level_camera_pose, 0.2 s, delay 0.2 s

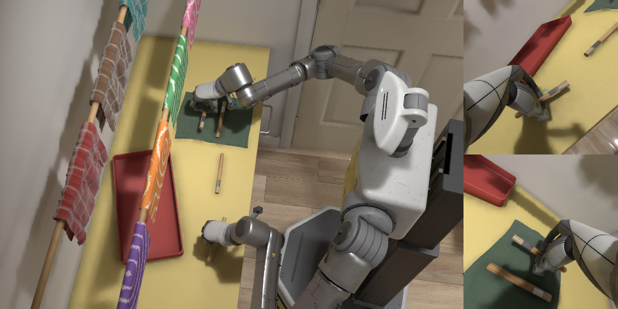R -91 1638 1051, -1 100 0, -99 -1 17, 1, tips 18 39 122, 19 65 123, 7 48 69, -11 46 62. L -43 1653 585, 0 100 0, 95 0 -33, 1, tips 18 -40 123, 19 -65 123, 7 -48 70, -11 -46 61. Base. Camera 2441, 0 88 47, 100 0 0
R477909513499600500401499517001t500500500i500500500m500500500r500500500 L489913396500600500595500467001t500500500i500500500m500500500r500500500 B500500500

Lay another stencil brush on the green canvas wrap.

R487910510500600500401500516000t500505499i501496498 L489913396500600500595500467000t498495498i501504499
